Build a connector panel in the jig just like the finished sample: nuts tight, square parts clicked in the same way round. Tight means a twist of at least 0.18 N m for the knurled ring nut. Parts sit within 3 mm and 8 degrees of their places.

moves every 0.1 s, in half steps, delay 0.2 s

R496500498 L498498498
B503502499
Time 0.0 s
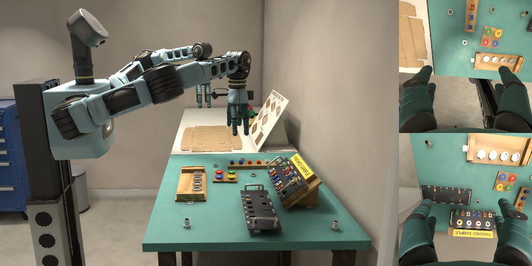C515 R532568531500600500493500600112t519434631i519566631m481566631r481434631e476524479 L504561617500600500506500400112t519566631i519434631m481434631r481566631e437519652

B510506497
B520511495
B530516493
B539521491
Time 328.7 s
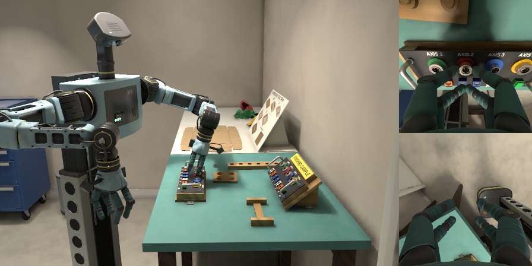C515 R441609459500600500415500552038t518473631i519527631m481526631r481474631e364549462 L492622573468595504488500401019t518518631i519483631m481494627r481506627e503572648

L511498512502646500500t500491497i500513495e522444445
L514498511502646500500m500502499r500498499e518446453
L516498509502646500500i500514495e516440463
L516500505500646500500e511446472
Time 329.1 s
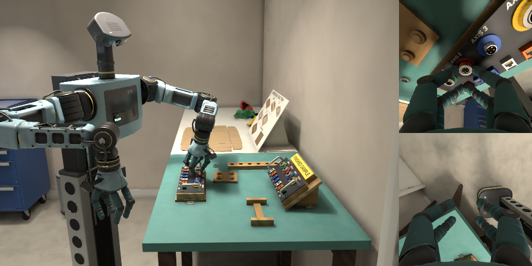C515 R441609459500600500415500552038t518473631i519527631m481526631r481474631e364548462 L494623576481595526418500442019t519517630i519482631m481493627r481506627e507566638

L516500501500646500500
L514500499500646500500
L514500495500646500500
L512498493502646500500
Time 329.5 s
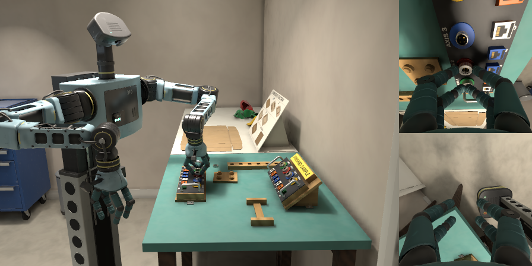C515 R441609459500600500415500552038t518473631i519527631m481526631r481474631e364549462 L497623577507595531402500521019t519518630i519482631m481493627r481507627e509557633

L508498490502644498500t500493498i500511496
L504500488500636498500t500497500i500504499m500501500r500499500
L502500490500618500500t500501500i500499500m500499500r500501500
L500500494500582500500t500503500i500497500m500497500r500503500
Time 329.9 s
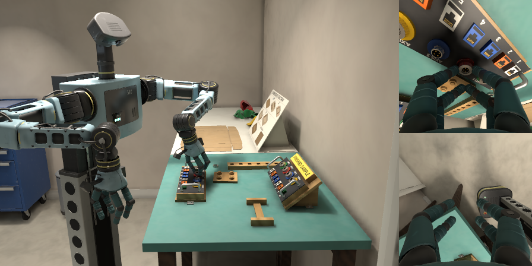C515 R441609459500600500415500552038t518473631i519527631m481526631r481474631e364549462 L500622575528595516449500586019t519518631i519482631m481493627r481507627e509553636

Lt500505500i500495500m500495500r500505500
hold
Lt500501500i500498500m500495501r500505501
L500498502m500492502r500508502
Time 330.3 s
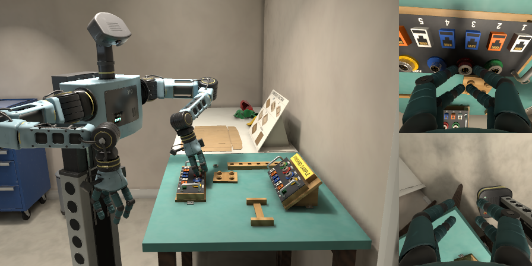C515 R441609460500600500415500552038t518473631i519527631m481526631r481474631e364549462 L500623573533595500500500600026t519521631i519479631m481491627r481509627e509550642

Lt499500500m500491503r500509503
L500496504500480500500t500501500m500492503r500508503
L498494508500446500500m500494502r500506502
L496494512500410500500
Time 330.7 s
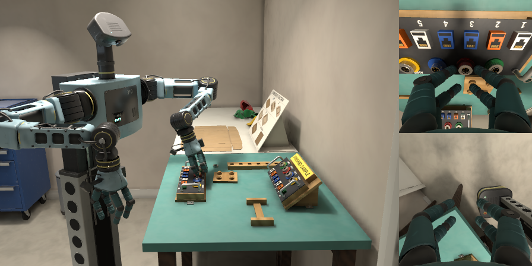C515 R441609459500600500415500552038t518473631i519527631m481526631r481474631e364549462 L500623573533594499502500600029t519522631i519477631m481483629r481516629e509550642

L493496514500380500500
L491498516500362500500
L489498514500354500500r500501500
L485498513500350500500
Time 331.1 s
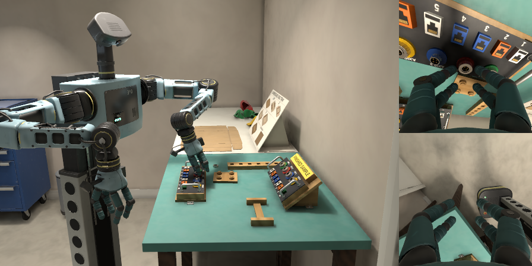C515 R441609459500600500415500552038t518473631i519527631m481526631r481474631e364549462 L500622574530595512462500592030t519523631i519477631m481478631r481522631e509552638

L484498509500350500500
L484500507500350500500
L482500503500350500500
L484500501500350500500
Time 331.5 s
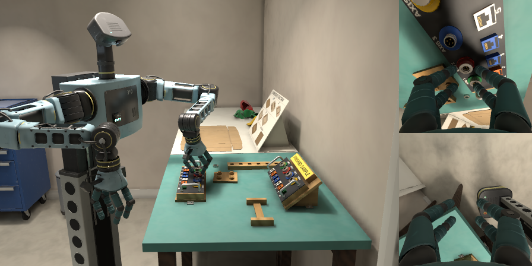C515 R441609459500600500415500552038t518473631i519527631m481526631r481474631e364549462 L497622577511595530406500533030t519523631i519477631m481478631r481523631e509557634

L484500497500350500500e495516534
L486500493500350500500e494510544
L488500492500350500500
L490498490500348500500
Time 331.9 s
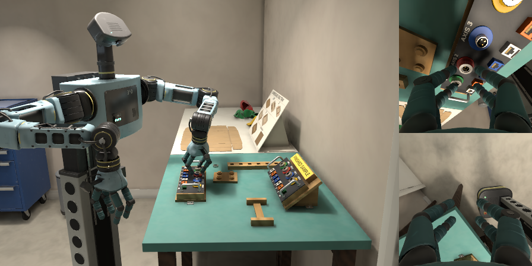C515 R441609459500600500415500552038t518473631i519527631m481526631r481474631e364549462 L494622576484595528413500451030t519523631i519477631m481478631r481523631e508561637

L495498488500348500500
L497498486498348502500
L501500486498350502500
L504500488498350502500
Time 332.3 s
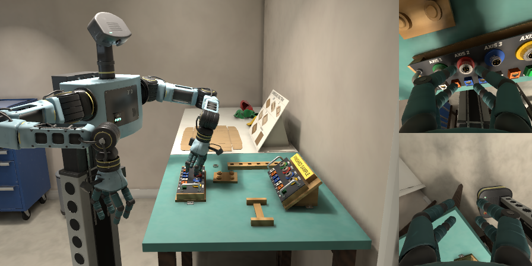C515 R441609459500600500415500552038t518473631i519527631m481526631r481474631e364548462 L492622574469595507479500402030t519523631i519477631m481477631r481523631e506562646

L508500490500350502500
L510498490498350502500e480494553
L510498492498350502500
L512500495498348500500
